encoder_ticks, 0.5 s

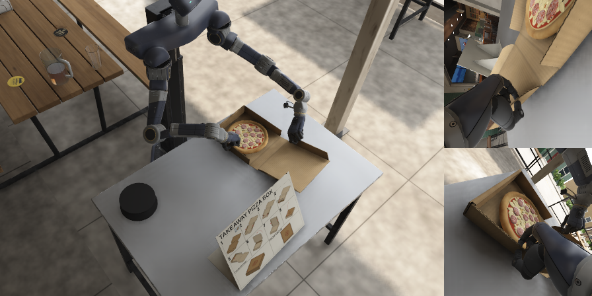R joints 47 44 -67 92 69 -80 -65, 484 -120 872, 21 0 -98, 2 100 0, 0, tips 17 38 104, 20 53 105, 7 45 63, -10 43 55, -22 42 51. L joints 20 66 -55 40 86 -56 -103, 724 128 904, 58 -1 -81, 2 100 0, 0, tips 18 -39 105, 19 -54 106, 7 -45 63, -10 -43 56, -22 -42 51. Torso joints 576. Base. Camera 1209 -1070 2389, -39 48 -79, 74 67 4
2585,2549,1291,3090,2838,1143,1311,0,17,38,104,20,53,105,7,45,63,-10,43,55,-22,42,51,2281,2796,1417,2507,3030,1407,874,0,18,-39,105,19,-54,106,7,-45,63,-10,-43,56,-22,-42,51,576,0,0,2048

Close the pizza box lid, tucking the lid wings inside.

2584,2543,1286,3079,2833,1148,1302,0,20,54,95,22,40,98,7,45,63,-11,44,55,-22,42,51,2369,2759,1386,2695,2973,1423,957,0,20,-53,96,23,-39,95,7,-45,63,-10,-43,55,-21,-41,52,575,0,0,2048
